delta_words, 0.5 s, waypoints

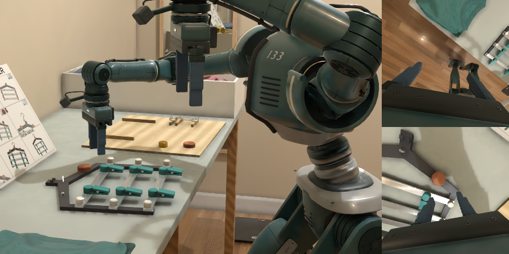R -250 489 1669, -1 100 0, -48 -1 88, 53. L -1 210 1069, 0 100 0, -20 0 98, 110. Base. Camera 556, 0 25 97, 100 -2 0

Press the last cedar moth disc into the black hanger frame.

R right 150 down 5 away 135 tipaway 0 L right 0 B500500500
